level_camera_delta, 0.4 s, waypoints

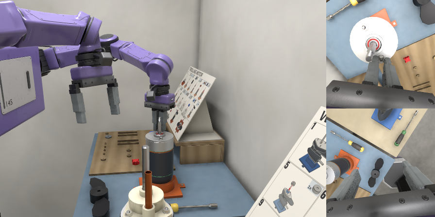R -163 200 686, 13 98 -12, -66 0 -75, 94. L -11 320 931, 0 100 0, -88 0 48, 15. Base. Camera 535, 0 26 97, 100 0 0

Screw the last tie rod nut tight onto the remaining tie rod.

R500500500 L490501501500381500500 B500500500
